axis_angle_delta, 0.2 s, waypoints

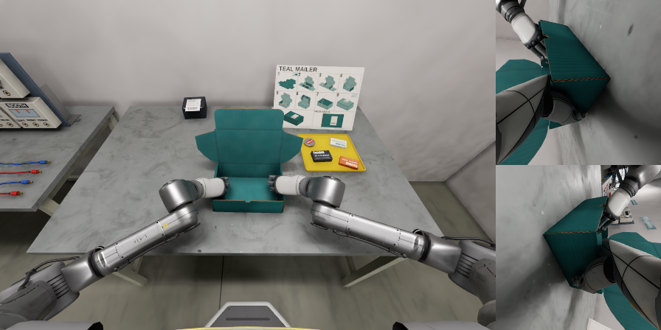R 578 -137 38, 70 -7 -71, 7 100 -4, 9, tips 19 51 132, 24 76 134, 6 75 134, -11 77 131. L 575 132 27, 68 18 -71, -16 98 10, 4, tips 19 -51 134, 24 -71 134, 7 -72 135, -11 -73 131. Base. Head 0 49. Camera 128 -1 670, 66 0 -75, 0 -100 0

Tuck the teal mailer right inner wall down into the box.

right position: -0.1 0.1 -1.6; rotation: 0.59 -0.38 0.72 2.5; gripper: 0.0; thumb: 0.3 2.6 -1.4; index: -0.1 -1.1 -0.3; middle: 0.0 -0.5 -0.1; ring: 0.0 -0.1 0.0
left position: 0.1 0.2 -0.9; rotation: 0.12 -0.99 0.03 3.6; gripper: 0.0; thumb: 0.4 -3.0 -1.7; index: -0.1 1.1 -0.4; middle: -0.1 1.1 -0.4; ring: 0.0 0.4 -0.1
base: 0.0 0.0 0.0
head: 0.1 0.0
